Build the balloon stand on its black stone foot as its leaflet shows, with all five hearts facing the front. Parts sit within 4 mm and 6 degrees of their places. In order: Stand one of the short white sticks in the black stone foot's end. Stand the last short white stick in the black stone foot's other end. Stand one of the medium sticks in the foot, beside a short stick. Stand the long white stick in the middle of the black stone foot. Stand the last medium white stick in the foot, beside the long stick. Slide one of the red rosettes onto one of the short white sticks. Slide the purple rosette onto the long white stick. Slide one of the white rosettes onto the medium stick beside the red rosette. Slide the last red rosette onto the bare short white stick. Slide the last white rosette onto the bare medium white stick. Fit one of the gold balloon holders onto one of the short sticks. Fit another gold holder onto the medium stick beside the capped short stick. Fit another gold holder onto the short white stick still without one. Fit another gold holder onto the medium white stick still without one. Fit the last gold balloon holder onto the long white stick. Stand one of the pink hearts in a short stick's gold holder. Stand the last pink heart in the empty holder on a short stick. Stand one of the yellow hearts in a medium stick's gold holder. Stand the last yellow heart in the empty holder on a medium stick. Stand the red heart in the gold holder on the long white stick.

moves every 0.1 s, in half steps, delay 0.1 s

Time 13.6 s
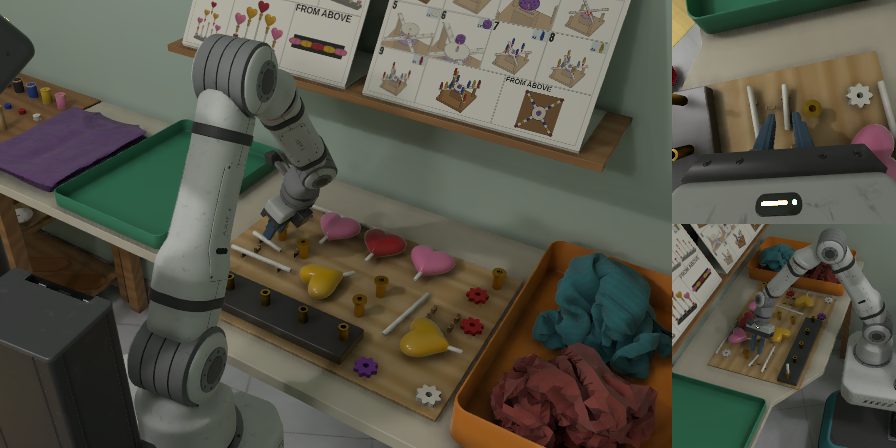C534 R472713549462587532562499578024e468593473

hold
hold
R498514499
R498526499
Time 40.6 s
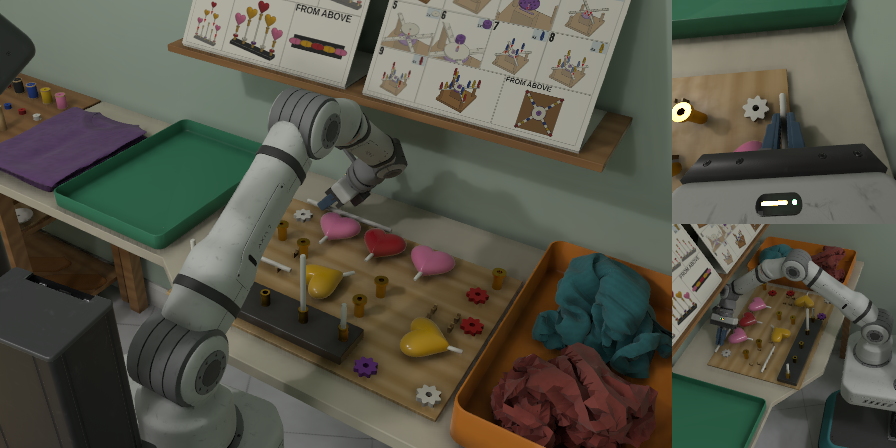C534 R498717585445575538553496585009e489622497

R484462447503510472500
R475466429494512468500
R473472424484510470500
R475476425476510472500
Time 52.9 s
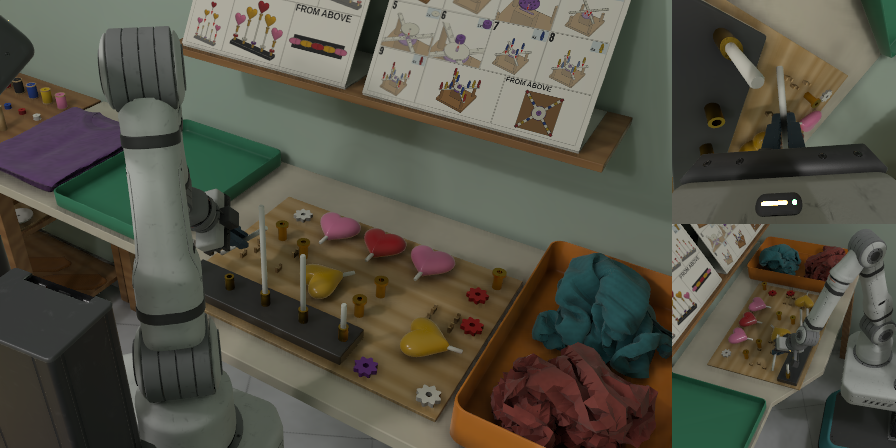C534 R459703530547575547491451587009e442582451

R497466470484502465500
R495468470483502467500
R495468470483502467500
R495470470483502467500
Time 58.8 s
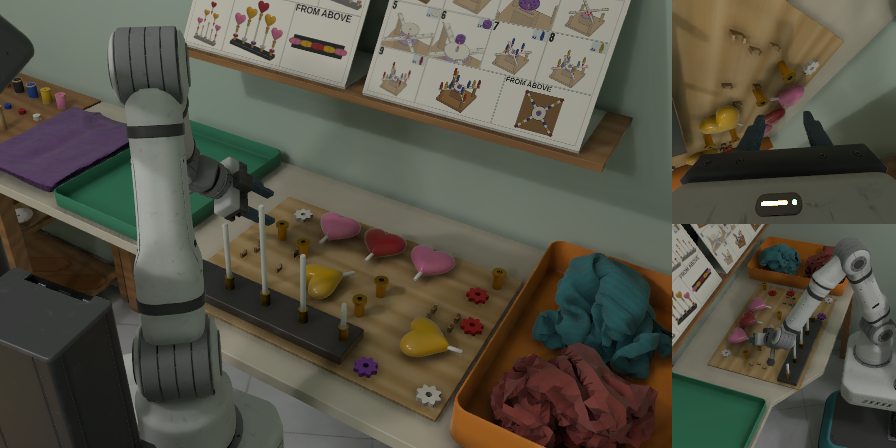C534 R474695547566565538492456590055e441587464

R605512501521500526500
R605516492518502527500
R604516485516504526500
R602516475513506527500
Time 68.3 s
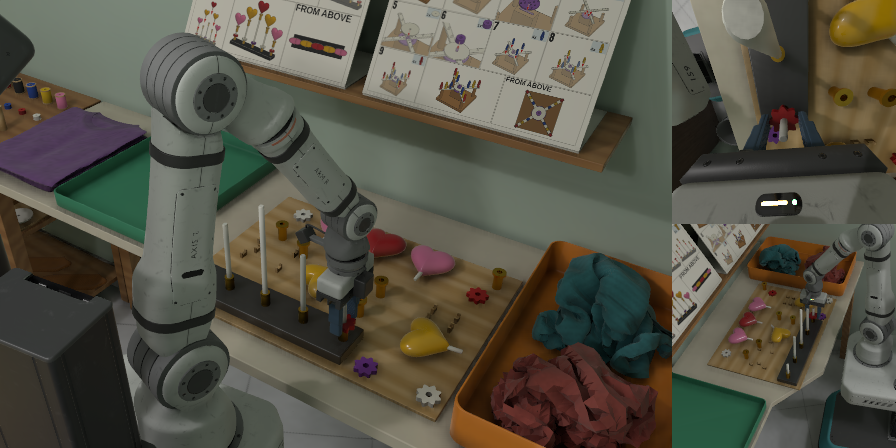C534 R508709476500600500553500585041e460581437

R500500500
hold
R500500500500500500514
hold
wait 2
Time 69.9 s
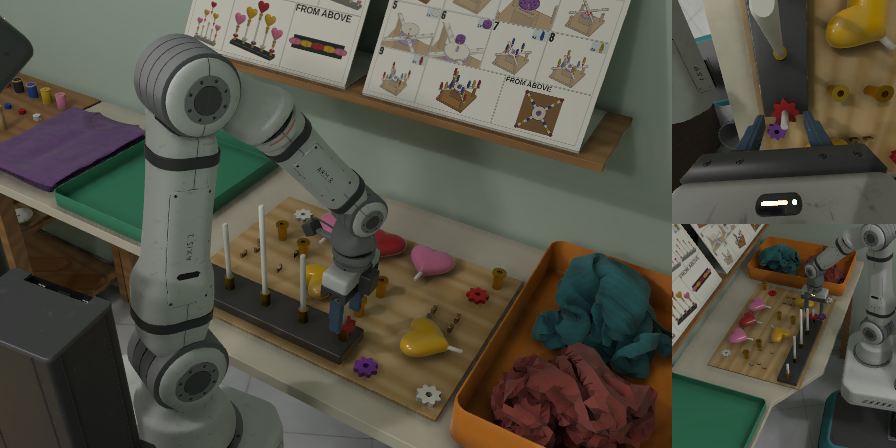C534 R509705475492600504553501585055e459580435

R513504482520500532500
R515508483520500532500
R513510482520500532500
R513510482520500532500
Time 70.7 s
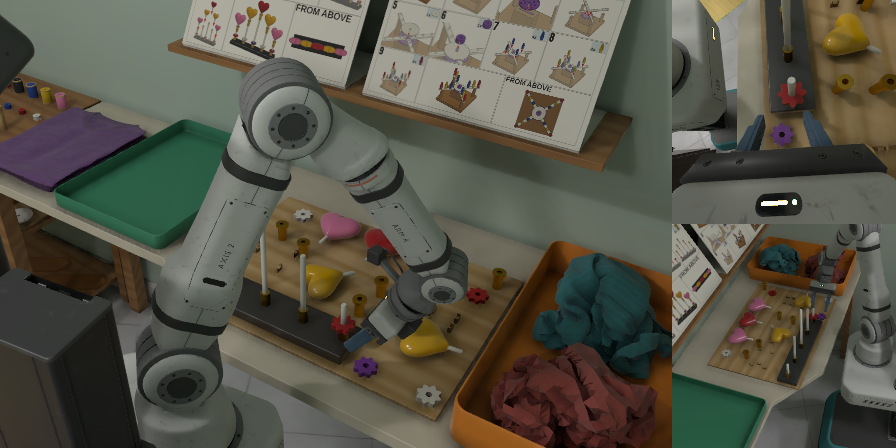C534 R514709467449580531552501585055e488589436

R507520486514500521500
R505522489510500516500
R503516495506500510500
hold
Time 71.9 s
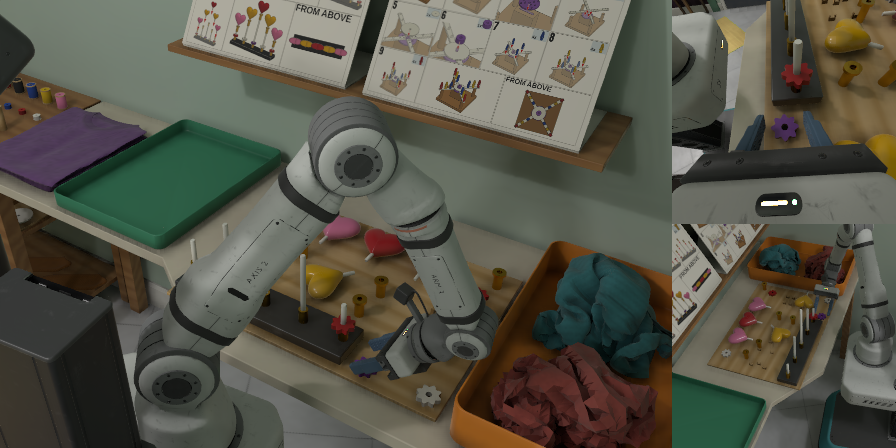C534 R516718464436566540553499585055e506599435

R500514500
R500506500
hold
hold
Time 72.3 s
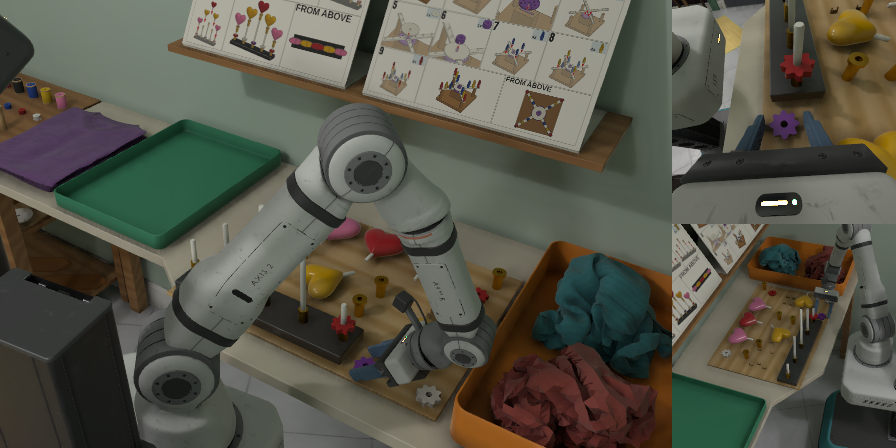C534 R516721464436566540553499585055e509601435

R500500500498500499460
R500500500498500499460
R500500500500500500460
R500500500500500500460
R500500500500500500460
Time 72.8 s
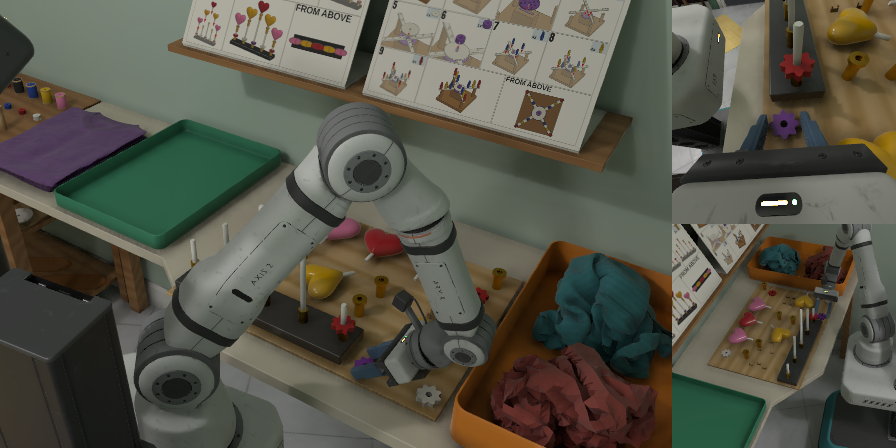C534 R516721464436566540552500585042e508601435

R500500500500500500490
R500500500500500500490
R500500500500500500490
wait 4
R496474498500498500500
R493450496500494500500
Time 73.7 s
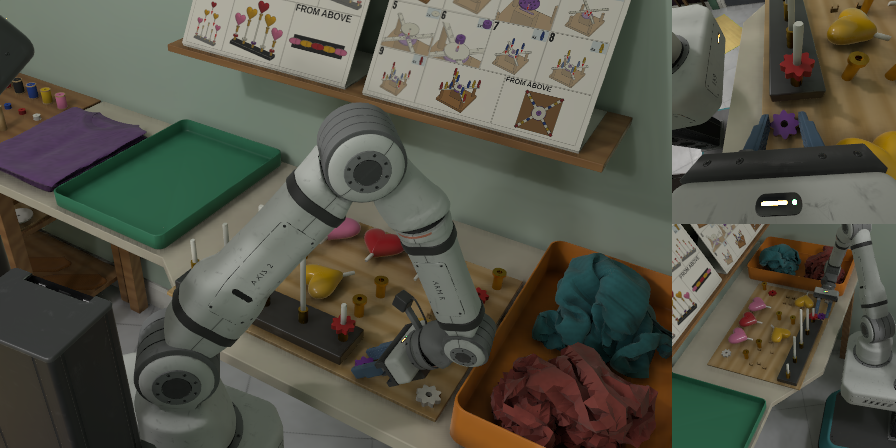C534 R516721464436566540552500585041e508601435

R480438495500484500500
R470438492500474500500
R461436494500468500500
R454436497501464503500
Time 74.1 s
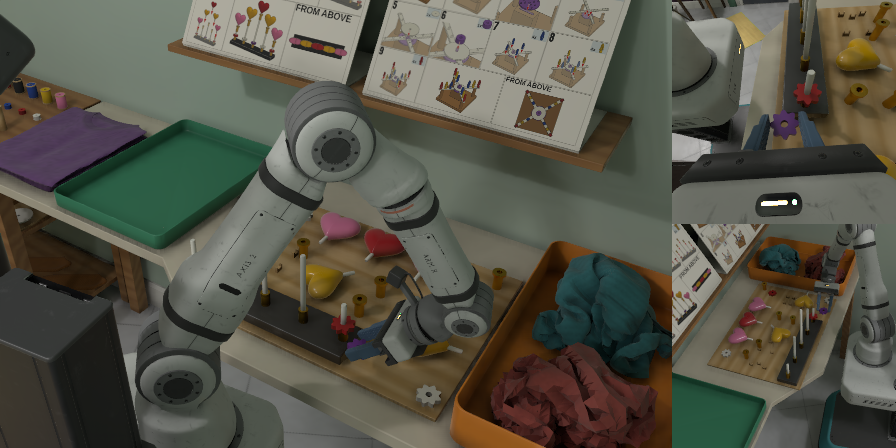C534 R511707463432567530540499592041e499594435

R455440504501462503500
R457442510499462502500
R456442516500462500500
R456444521500462500500
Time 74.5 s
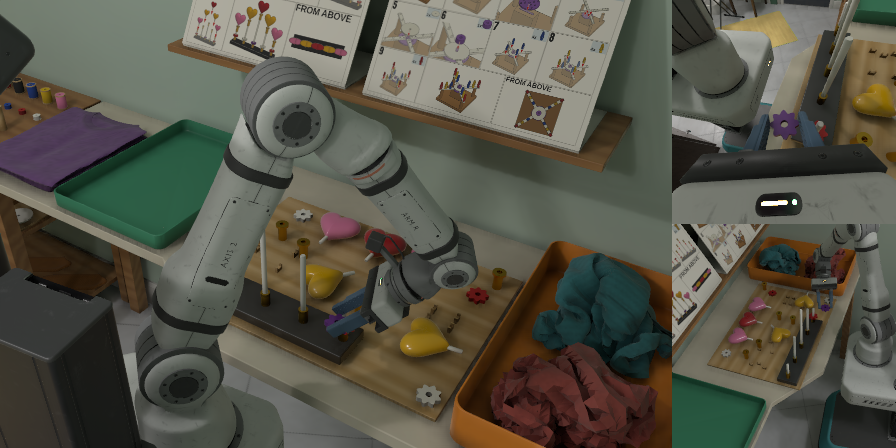C534 R502694464426566510513500599041e486588438

R459446524499462502500
R460446527501462503500
R461444529501464503500
R460444531501464503500
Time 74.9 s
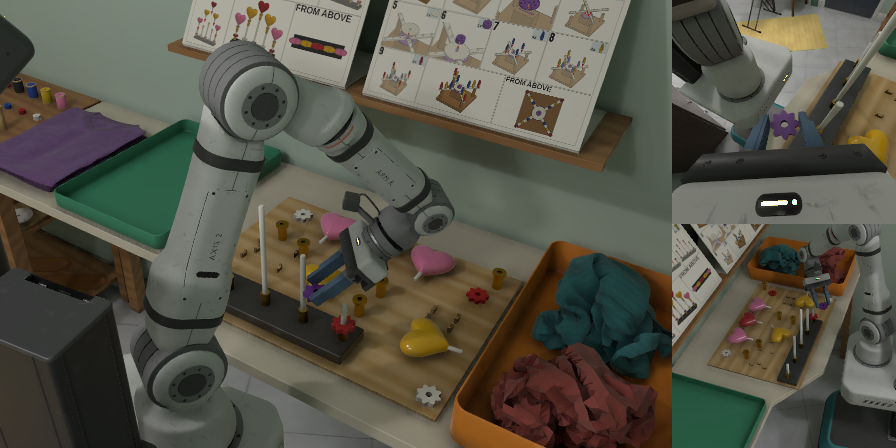C534 R493683469426566489485500599041e475584441

R462446532499464502500
R462448535499462502500
R464448536499462502500
R464448536501464503500
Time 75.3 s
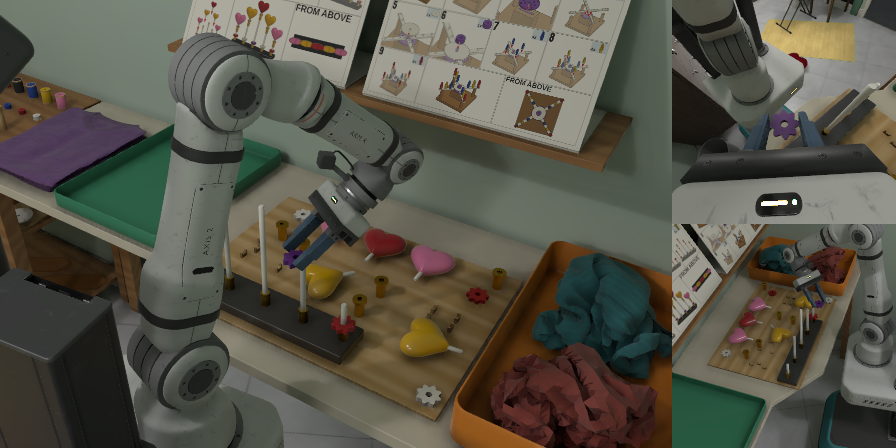C534 R485672476431566471461500592041e466583443

R466450537502464501500
R467452539502464501500
R468456542499464502500
R469462545499464502500
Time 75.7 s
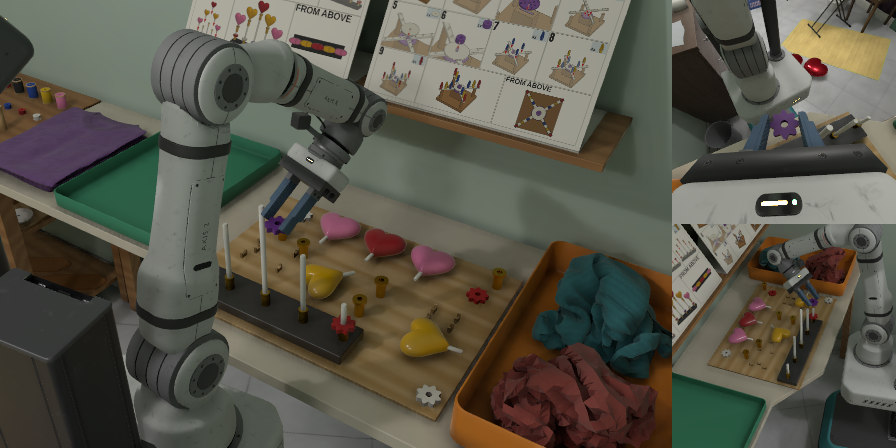C534 R477660485443566451435500576041e461582445

R472472546500466500500
R478482545500470500500
R483498538500476500500
R487512530500482500500
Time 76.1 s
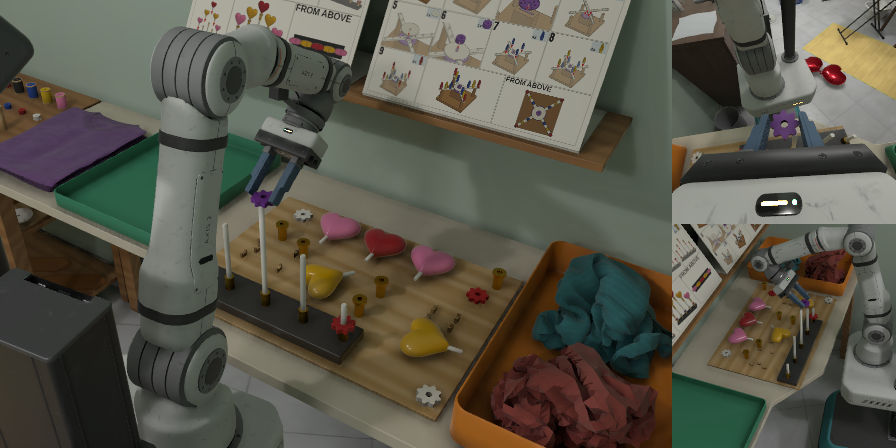C534 R472655495456566438419500558041e459583452

R492510516502490501500
R498504504
hold
hold
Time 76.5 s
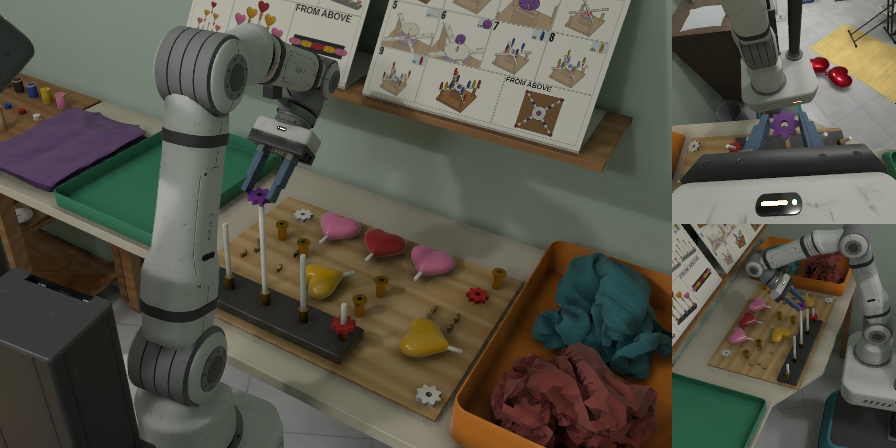C534 R470657497460566436415500553041e459584456

hold
R500504500
R500510500
R500512500501500498500
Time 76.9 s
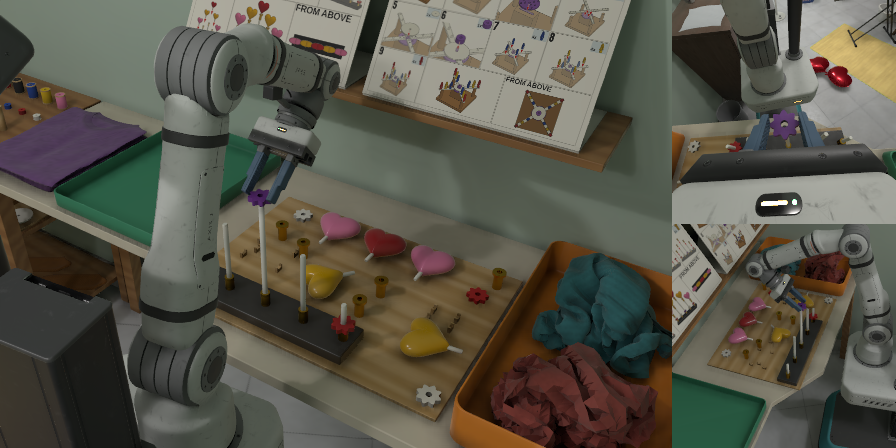C534 R470658497460566436415500553041e459584455

R500512500
R500510500
R500510500
R500512500
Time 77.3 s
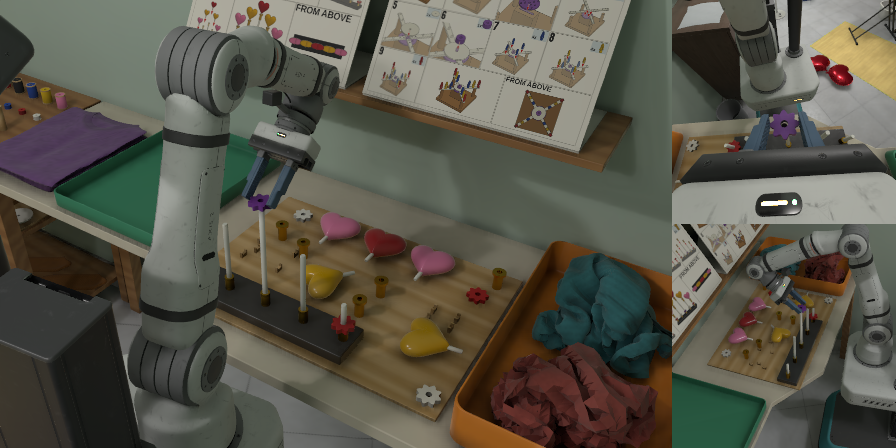C534 R470660497461566436415500553041e459585456

R501512498
R500510500
R500506500
R500504500
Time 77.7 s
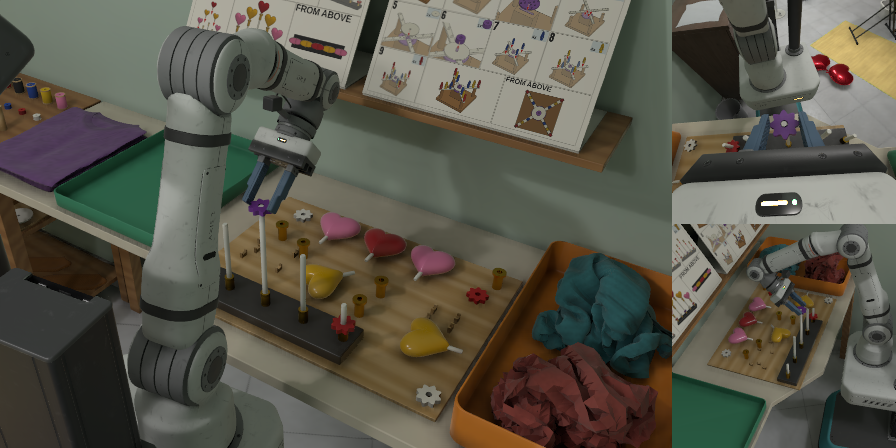C534 R470662497461566436415500553041e460585457

R500504500
hold
R500502500
hold
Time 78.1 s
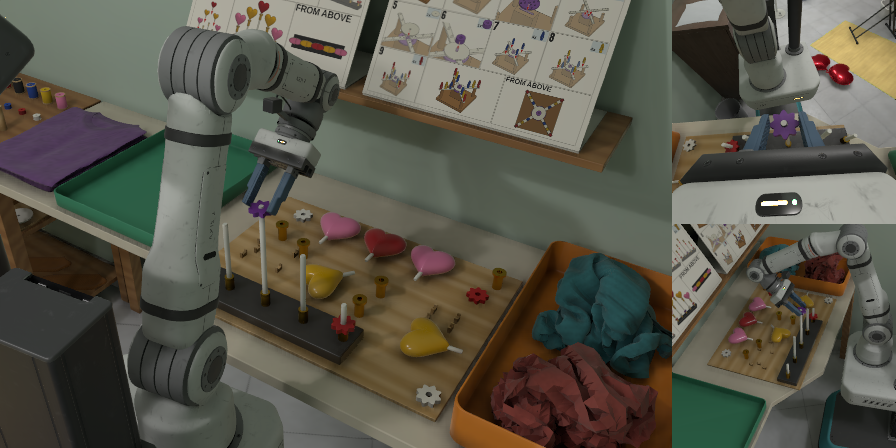C534 R470663497461566436415500553041e460585457

hold
R500504500
R500534500
R500566500
R500580500
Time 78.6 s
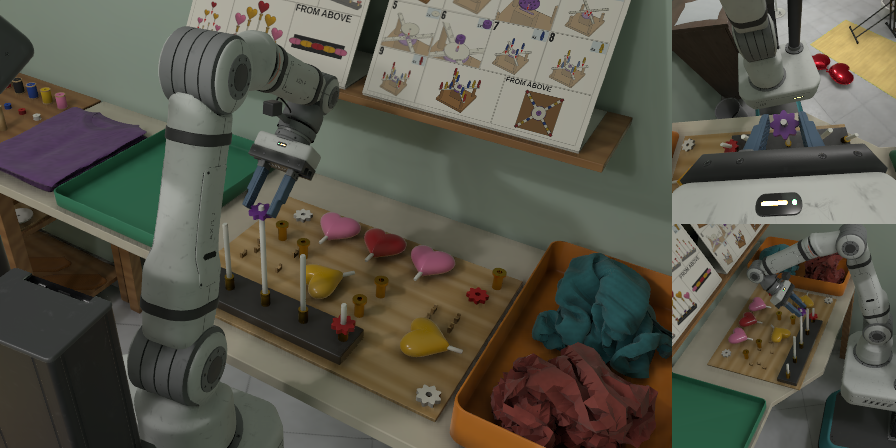C534 R470666497461567437415500553041e460585458

R500578500
R501574498
R502568501
R502564501
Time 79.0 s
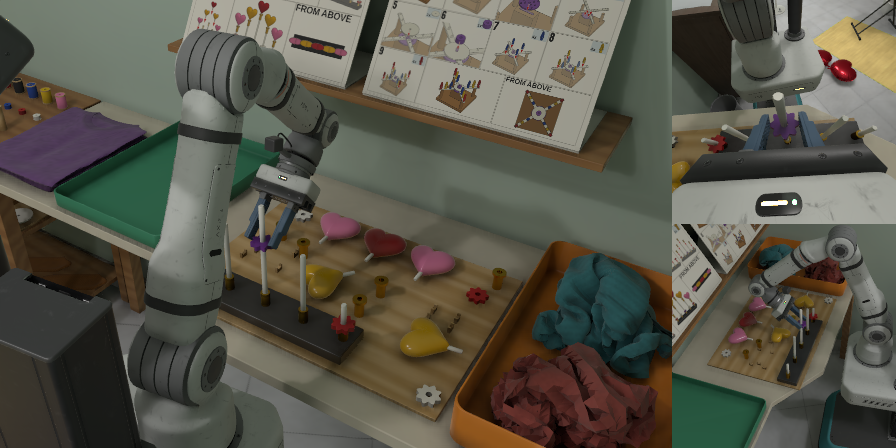C534 R470683497461566436415500553041e464589466

R500560500
R498556499
R500552500
R500548500
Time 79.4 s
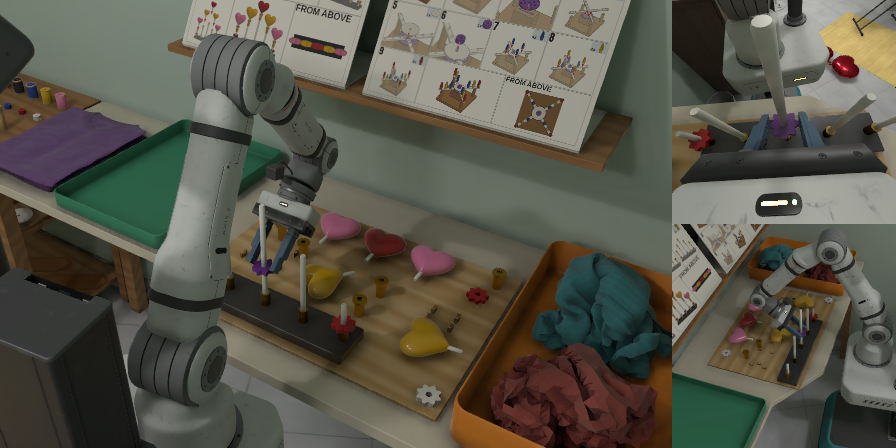C534 R470696497461566436415500553041e467593473

R500542500
R500538500
R500532500
R500520500
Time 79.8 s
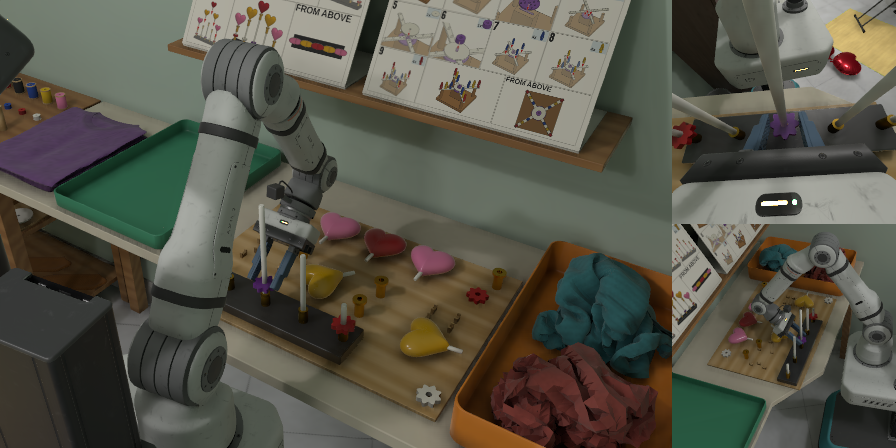C534 R471705498461566436415500553041e469597479

hold
hold
hold
hold
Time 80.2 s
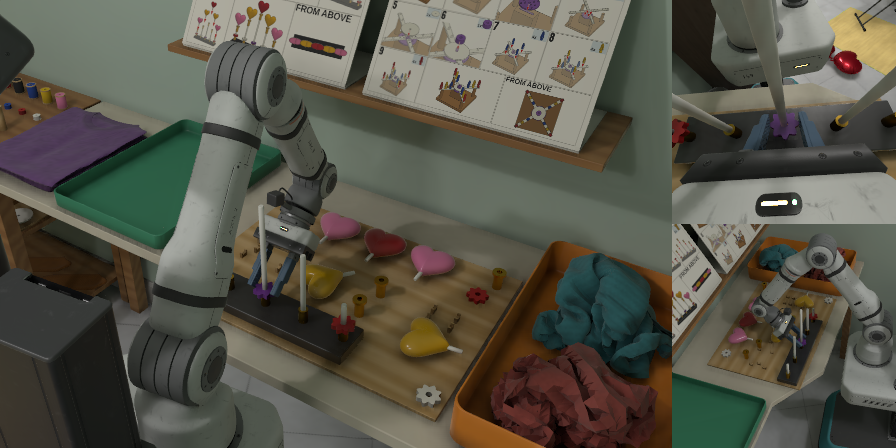C534 R470708498461566436415500553041e470598480

R500498500500500500514
hold
hold
hold
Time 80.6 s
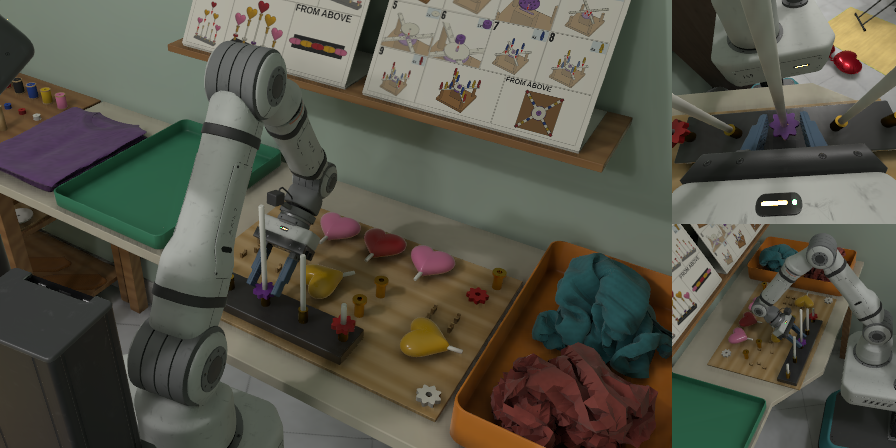C534 R470708498461567436415500553050e470598480

hold
R501500498
hold
R500500500
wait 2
R502498501
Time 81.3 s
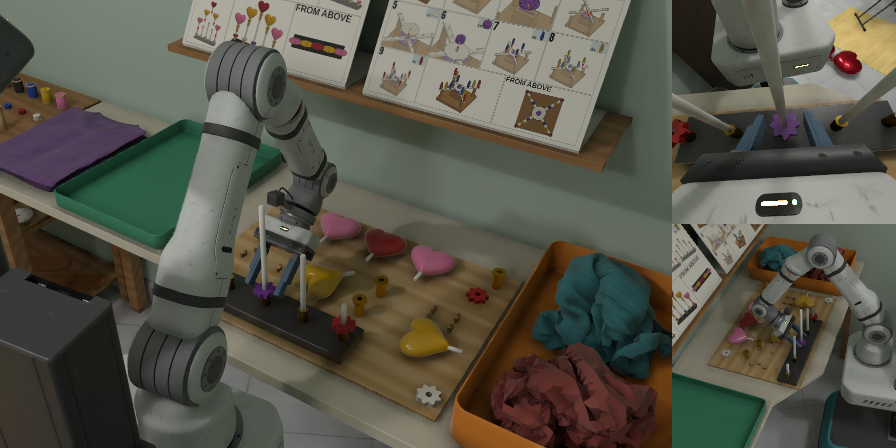C534 R471708498461566436415500553055e470598480

R508490511
R518480518500498500500
R532478516502496501500
R547480508503492499500
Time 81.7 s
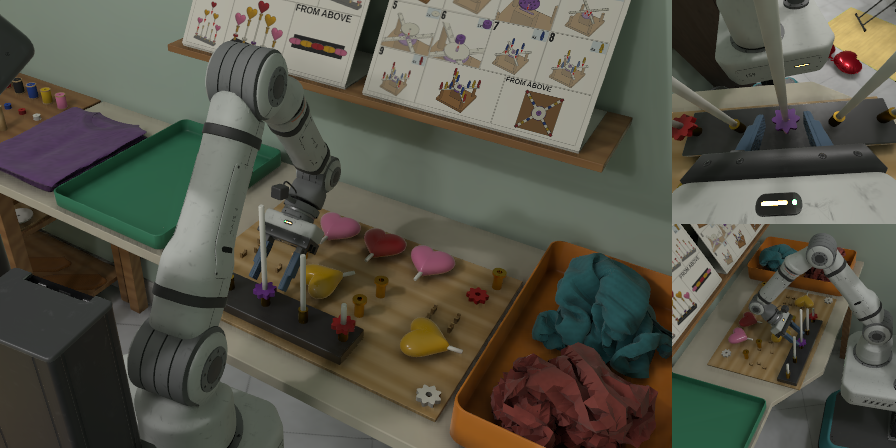C534 R473705500461567436414500552055e470598480

R562480497504486500500
R572480487504482500500
R585480473505480498500
R595478463505476498500
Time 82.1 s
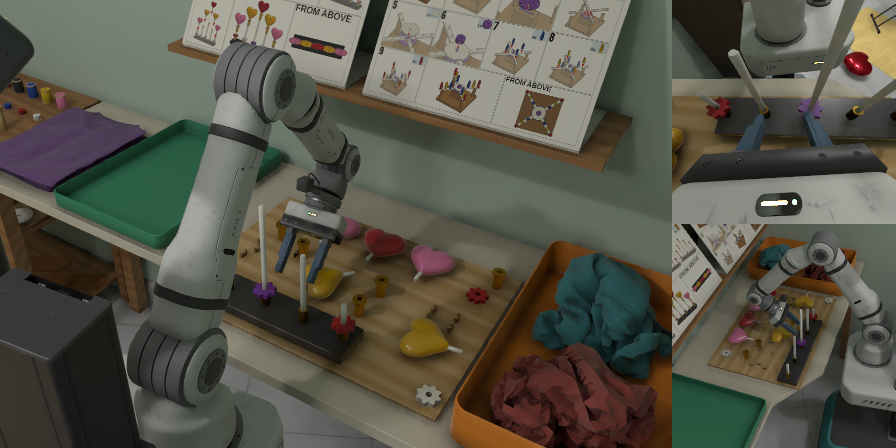C534 R487701499468569435410498543055e473597478

R598478455507474499500
R597482450508474497500
R595488445506474496500
R590492440505472498500
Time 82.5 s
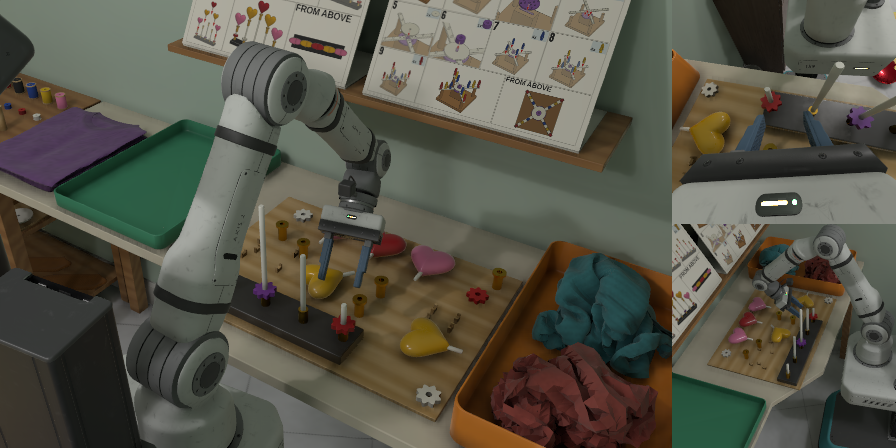C534 R508697489481573434403498526055e477595471

R585502433505472498500
R578510425505472498500
R569520420505472498500
R564528418506474496500
